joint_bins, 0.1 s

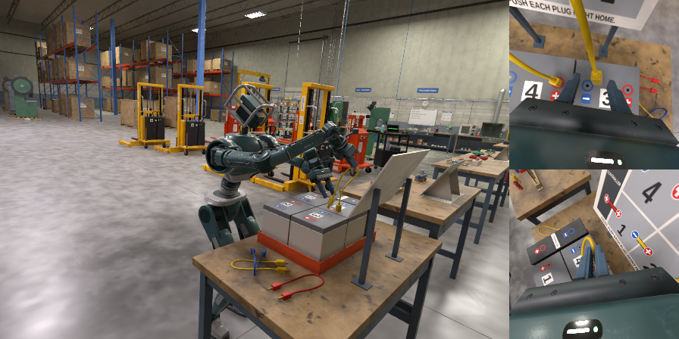R joints 94 15 -56 55 88 -77 -20, 655 -32 446, 38 61 -69, 85 -53 0, 6. L joints 77 0 -63 80 39 -89 48, 581 -86 302, 61 -18 -77, -31 -95 -2, 50. Torso joints 376. Base. Camera 951 -1307 665, -53 82 -22, 83 55 7

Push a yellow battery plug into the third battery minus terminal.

127 126 128 125 127 130 126 0 126 126 127 119 127 135 123 116 128 128 128 128
